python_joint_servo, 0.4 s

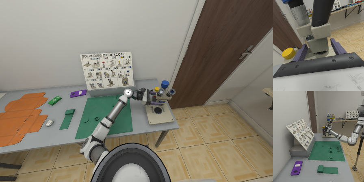R joints -59 47 84 110 61 65 65, 642 -223 170, -20 -97 -17, -98 20 0, 78. Torso joints 635. Base. Camera 250 -11 678, 69 -9 -72, -13 -99 0
arm.servo_j([-1.021, 0.816, 1.464, 1.915, 1.065, 1.130, 1.138])
arm.gripper.move(0.078)
torso.move(0.635)
base.move(0.000, 0.000, 0.000)

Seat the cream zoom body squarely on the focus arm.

arm.servo_j([-0.974, 0.804, 1.483, 1.927, 1.108, 1.070, 1.115])
